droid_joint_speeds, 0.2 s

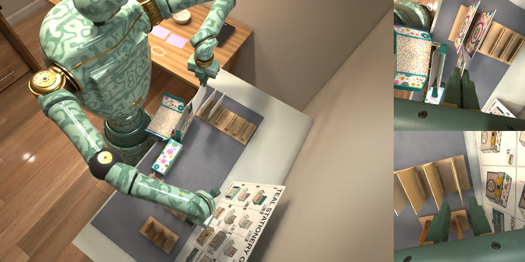R joints 94 21 -99 39 -114 101 76, 638 -269 960, -3 0 -100, 100 0 -3, 28. L joints 124 40 -103 123 137 -102 32, 391 154 1101, 7 5 -100, 98 18 8, 1. Torso joints 342. Base. Camera 667 -402 1875, -20 41 -89, 83 55 7

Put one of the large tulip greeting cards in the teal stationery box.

[0.00, -0.01, 0.00, -0.01, 0.00, 0.00, 0.00, 0.74, 0.18, -0.46, 0.08, 0.33, 0.08, 0.27, 0.62, 1.00, 0.000, 0.000, 0.000, 0.00]
